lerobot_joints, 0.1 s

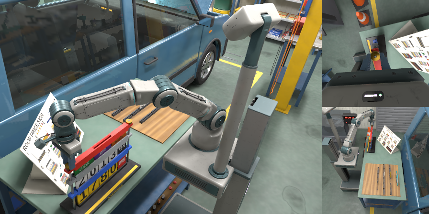R joints -71 50 -17 50 13 82 155, 357 592 1129, 0 0 -100, 99 -13 0, 27. Torso joints 599. Base. Camera -256 1067 1905, 40 -72 -56, -84 -53 9
{"j1.pos": -70.6, "j2.pos": 49.7, "j3.pos": -17.3, "j4.pos": 50.5, "j5.pos": 13.3, "j6.pos": 81.7, "j7.pos": 154.8, "grip.pos": 25, "t1.pos": 599.5, "forward.pos": 0.0, "left.pos": 0.0, "turn_left.pos": 0.0}

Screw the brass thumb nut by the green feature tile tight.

{"j1.pos": -70.6, "j2.pos": 49.6, "j3.pos": -17.3, "j4.pos": 50.7, "j5.pos": 13.3, "j6.pos": 81.6, "j7.pos": 154.7, "grip.pos": 34, "t1.pos": 599.4, "forward.pos": 0.0, "left.pos": 0.0, "turn_left.pos": 0.0}
